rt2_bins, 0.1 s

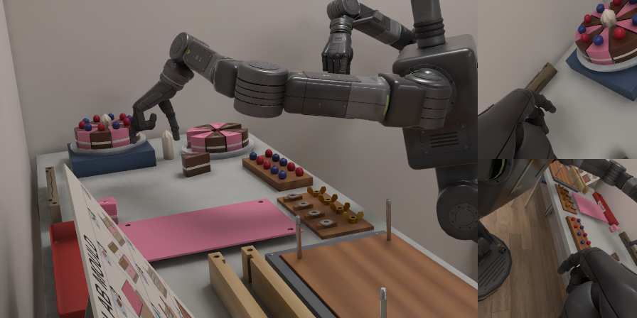R 296 -261 1013, 0 0 -100, 0 100 0, 51, tips 15 1 125, 15 92 126, 6 43 74, -10 40 66, -21 39 59. L 667 191 971, 0 -1 -100, -95 -31 1, 59, tips 15 4 125, 14 -97 125, 6 -44 74, -10 -40 66, -21 -39 60. Base. Camera -24 1548 1337, 32 -90 -28, -95 -32 -7

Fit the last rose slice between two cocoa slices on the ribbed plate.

0 128 128 128 128 128 128 119 128 128 128 128 128 128 128 128 128 128 128 128 128 128 128 128 151 126 129 127 135 97 128 128 128 128 128 128 128 128 128 128 128 128 128 128 128 128 128 128
